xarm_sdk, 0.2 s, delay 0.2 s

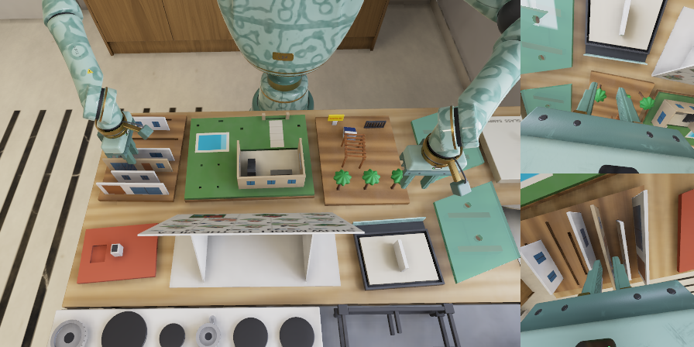R 461 -373 95, 0 0 -100, 99 11 0, 20. L 500 338 172, 0 0 -100, 11 -99 0, 36. Base. Camera 915 48 878, -49 -8 -87, -13 99 -2
right.set_servo_cartesian([461.4, -373.0, 94.8, 179.9, -0.1, 96.2])
right.set_gripper_position(157)
left.set_servo_cartesian([499.7, 337.9, 171.9, 179.9, -0.1, 6.5])
left.set_gripper_position(276)
base.move(0.0, 0.0, 0.0)

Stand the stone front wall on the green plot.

right.set_servo_cartesian([461.5, -373.0, 65.3, 180.2, 0.3, 96.6])
left.set_servo_cartesian([499.7, 337.9, 171.8, 179.9, -0.1, 6.5])
base.move(0.0, -0.1, 0.0)
